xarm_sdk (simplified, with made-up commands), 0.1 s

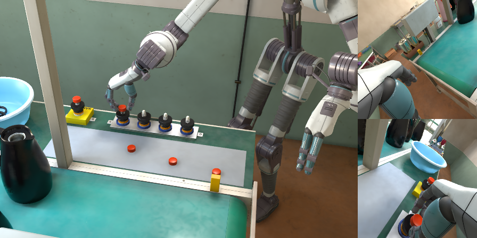R 693 -192 91, 0 1 -100, 69 -72 -1, 32, tips 21 31 154, 34 82 155, 9 84 154. L 516 522 251, 0 0 -100, -94 -34 0, 119, tips 21 14 152, 30 -130 154, 6 -130 154. Base. Camera 1369 933 992, -53 -61 -59, -77 64 3
right.set_servo_cartesian([692.7, -191.6, 91.0, -179.4, -0.3, 43.6])
right.set_gripper_position(225)
right.move_thumb(20.9, 31.2, 153.7)
right.move_index(34.3, 82.0, 155.0)
right.move_middle(8.9, 84.3, 154.4)
left.set_servo_cartesian([516.4, 521.9, 250.6, 179.8, 0.1, -70.2])
left.set_gripper_position(850)
left.move_thumb(21.4, 13.5, 151.9)
left.move_index(29.9, -129.6, 153.6)
left.move_middle(5.8, -130.1, 154.5)
base.move(0.0, 0.0, 0.0)

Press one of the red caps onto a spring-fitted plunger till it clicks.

right.set_servo_cartesian([694.1, -188.9, 104.0, -179.3, -0.3, 43.6])
right.set_gripper_position(263)
right.move_thumb(20.9, 30.2, 153.7)
right.move_index(33.3, 86.0, 155.0)
right.move_middle(8.9, 86.3, 154.4)
base.move(0.0, -0.1, 0.0)
